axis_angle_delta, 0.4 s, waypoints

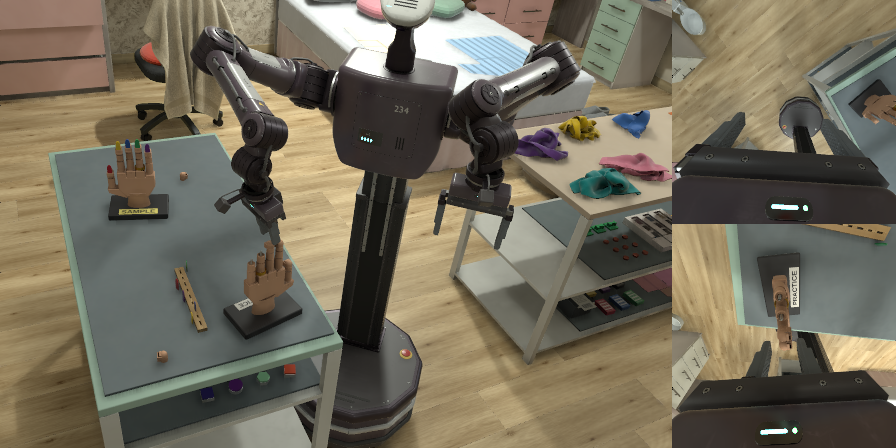R 467 -184 1100, -21 16 -97, -60 -80 0, 36. L 527 245 1266, 0 0 -100, 0 -100 0, 110. Base. Camera 1558 178 1978, -79 -15 -59, -26 96 10

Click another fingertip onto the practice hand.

right position: -0.2 -0.1 0.0
left position: 0.0 0.0 0.0
base: 0.0 0.0 0.0
